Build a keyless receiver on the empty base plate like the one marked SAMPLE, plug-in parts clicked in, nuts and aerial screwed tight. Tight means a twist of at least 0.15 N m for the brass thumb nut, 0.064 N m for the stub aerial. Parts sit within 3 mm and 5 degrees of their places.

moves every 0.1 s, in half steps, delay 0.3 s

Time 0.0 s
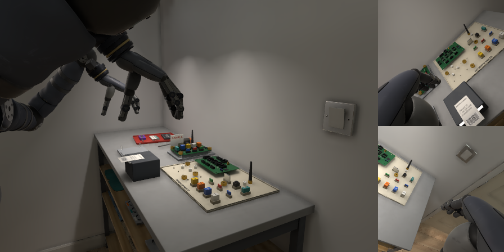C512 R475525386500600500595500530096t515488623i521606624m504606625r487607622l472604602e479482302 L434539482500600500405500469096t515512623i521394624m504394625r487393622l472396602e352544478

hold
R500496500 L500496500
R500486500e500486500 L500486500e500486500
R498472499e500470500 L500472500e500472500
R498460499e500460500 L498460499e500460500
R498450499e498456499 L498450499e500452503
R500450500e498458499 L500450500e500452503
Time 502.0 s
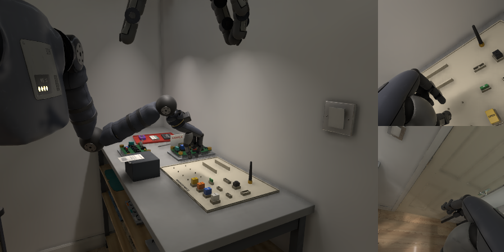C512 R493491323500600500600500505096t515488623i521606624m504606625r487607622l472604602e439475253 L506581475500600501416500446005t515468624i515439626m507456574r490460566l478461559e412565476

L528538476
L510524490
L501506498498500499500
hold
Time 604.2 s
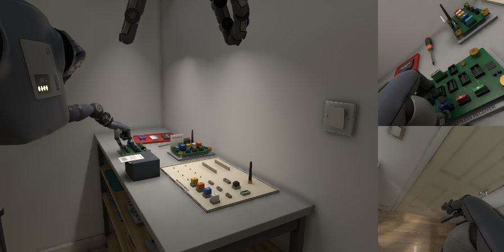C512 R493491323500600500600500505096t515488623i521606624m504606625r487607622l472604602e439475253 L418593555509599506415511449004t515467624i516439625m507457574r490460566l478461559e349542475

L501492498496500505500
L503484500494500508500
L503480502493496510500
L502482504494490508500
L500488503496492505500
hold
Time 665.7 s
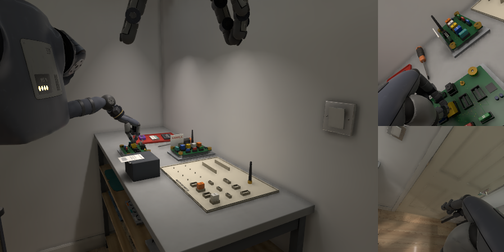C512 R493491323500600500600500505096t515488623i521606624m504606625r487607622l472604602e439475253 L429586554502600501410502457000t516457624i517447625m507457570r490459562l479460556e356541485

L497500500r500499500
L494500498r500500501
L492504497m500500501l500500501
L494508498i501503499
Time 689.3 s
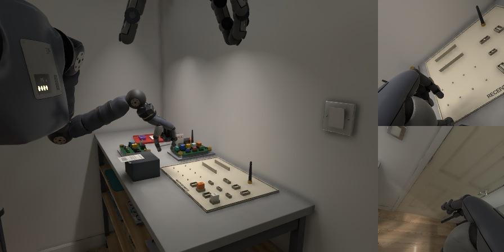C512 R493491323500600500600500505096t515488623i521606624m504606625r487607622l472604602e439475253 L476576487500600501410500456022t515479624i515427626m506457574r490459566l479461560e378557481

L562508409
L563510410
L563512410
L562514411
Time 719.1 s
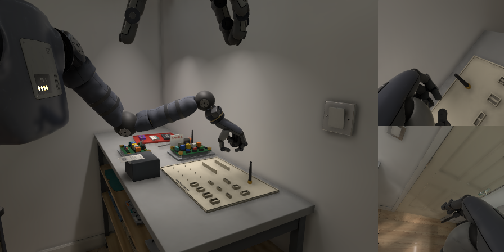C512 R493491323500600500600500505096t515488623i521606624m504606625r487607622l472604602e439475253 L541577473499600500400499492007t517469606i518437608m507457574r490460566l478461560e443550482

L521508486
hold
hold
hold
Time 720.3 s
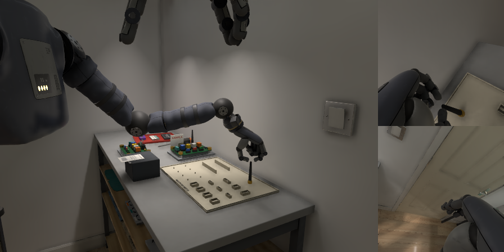C512 R493491323500600500600500505096t515488623i521606624m504606625r487607622l472604602e439475253 L553584466500600500400500495007t517469606i518437608m507457574r490460566l478461560e450549476

hold
Lt500496500i500504500
Lt500495500i500505500
Li501505500
Li501505500
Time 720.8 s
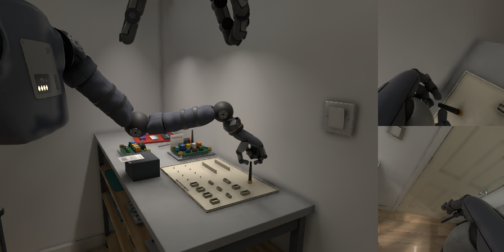C512 R493491323500600500600500505096t515488623i521606624m504606625r487607622l472604602e439475253 L553586466500600500400500495007t517469606i518437608m507457574r490460566l478461560e450549475

Lt500499500i501505500
Lt500499500i500505500
Lt500501499i500502499
Lt501495496i501505496m500500498r500500498l501500498
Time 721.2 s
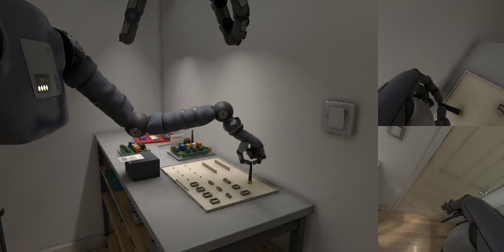C512 R493491323500600500600500505096t515488623i521606624m504606625r487607622l472604602e439475253 L553586466500600500400500495000t517464606i519443608m507457574r490460566l478461560e450549476

Lt502489493i502509493m500500497r500500497
Lt502488493i502510493m500500497l501500497
Lt501487494i502512494m500500497r500500497
Lt501491496i502508496m500500497r500500497l501500497
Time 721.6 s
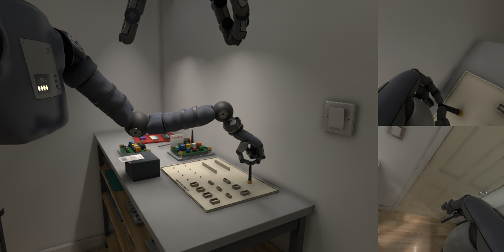C512 R493491323500600500600500505096t515488623i521606624m504606625r487607622l472604602e439475253 L553586466500600500400500495000t517465606i519446607m507457573r490460566l479461559e450549476

Lt500495498i499505497m500500497r500500497
Li499505497m500500497r500500497l500500498
Lt501495498m500500497r500500497l500500498
Li501506497m500500497l500500498
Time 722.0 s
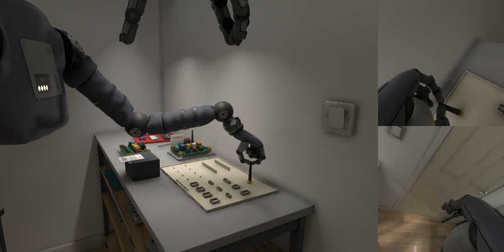C512 R493491323500600500600500505096t515488623i521606624m504606625r487607622l472604602e439475253 L553586466500600500400500495000t517463606i521446608m507456569r490460561l479461556e450549476

Lm500500497r500499498l500499498
Lt501493497i501507496m500499498
Lm500499498r500499499l500499499
Li501508496r499499499l500499499
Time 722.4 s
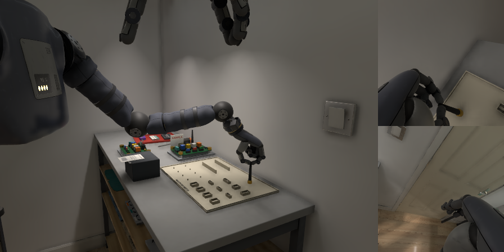C512 R493491323500600500600500505096t515488623i521606624m504606625r487607622l472604602e439475253 L553586466500600500400500495000t517464606i519446608m507456565r490460558l479461553e450549476

hold
Lr500499499l500499499
hold
hold
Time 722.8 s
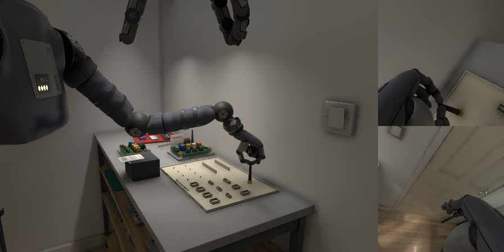C512 R493491323500600500600500505096t515488623i521606624m504606625r487607622l472604602e439475253 L553586466500600500400500495000t517464606i519446608m507455563r490459557l478459552e450549476

Lt502492496r499498499
hold
hold
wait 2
Lt501494497i502506496
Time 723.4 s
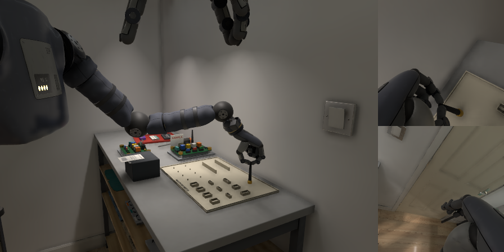C512 R493491323500600500600500505096t515488623i521606624m504606625r487607622l472604602e439475253 L553586466500600500400500495000t518464606i519446608m507455563r490457556l478458551e450549475

Li501506496
hold
hold
hold
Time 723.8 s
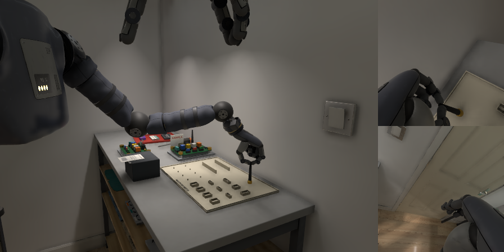C512 R493491323500600500600500505096t515488623i521606624m504606625r487607622l472604602e439475253 L553586466500600500400500495000t518464606i519446608m507455563r490457556l478458551e450549476

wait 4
L500482500
L496466502
L480460517500492500500
L456462535500484500500
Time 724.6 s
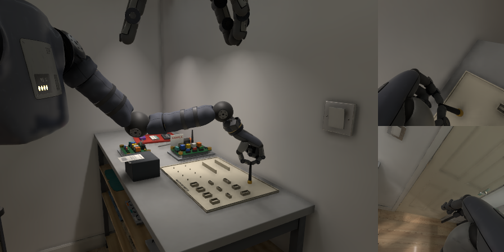C512 R493491323500600500600500505096t515488623i521606624m504606625r487607622l472604602e439475253 L553585466500600500400500495000t518464606i519446608m507455563r490457556l478458551e450549476

L437470550500478500500
L425478559500474500500t500493497i501508496
L420486562499472502500t501492496i502509495
L419490564499472502500t501490495i502510494
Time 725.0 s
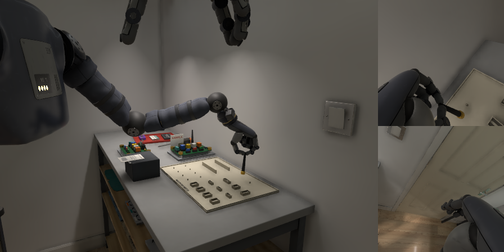C512 R493491322500600500600500505096t515488623i521606624m504606625r487607622l472604602e439475253 L546577471500600500401500487000t518464606i519446608m507455563r490457556l478458551e447550479

L419490564499472502500t501489494i502511493
L419492564502470501500t501488493i501512491
L419494564502470501500t502487493i500512491
L419496564499472502500
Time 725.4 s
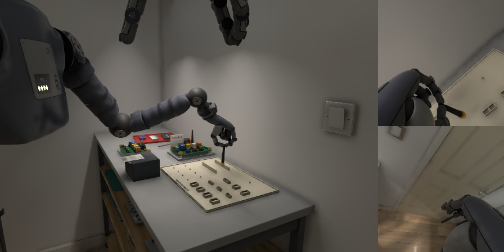C512 R493491323500600500600500505096t515488623i521606624m504606625r487607622l472604602e439475253 L526574486500600499407500464000t517464606i521446608m507455563r490457556l478458551e428553489

L421496565499472502500
L421498565502470501500
L419498564502470501500
L420498562499472502500
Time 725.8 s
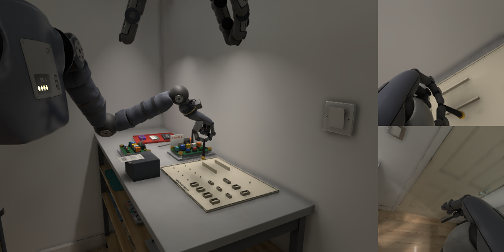C512 R493491323500600500600500505096t515488623i521606624m504606625r487607622l472604602e439475253 L508572500500600499417500444000t517464606i520446608m507455563r490457556l478458551e413553494

L420498562499472502500
L417500563500470503500
L419502564502470501500
L420502562502472501500
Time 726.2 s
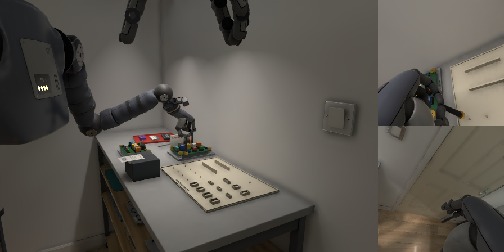C512 R493491323500600500600500505096t515488623i521606624m504606625r487607622l472604602e439475253 L490572514500600499431500427000t517464606i520446608m507455563r490457556l478458551e398553494

L420502562500472503500
L420502562500472500500
L420504562500470500500
L419504564502470501500
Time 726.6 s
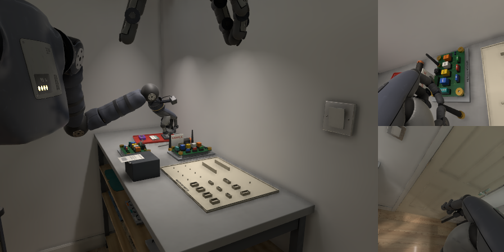C512 R493491323500600500600500505096t515488623i521606624m504606625r487607622l472604602e439475253 L474572526500600500447500415000t517464606i520446608m507455563r490457556l478458551e388553492

L419506564500472503500
L423510559500472503500
L438512549502478501500
L456514535500484500500
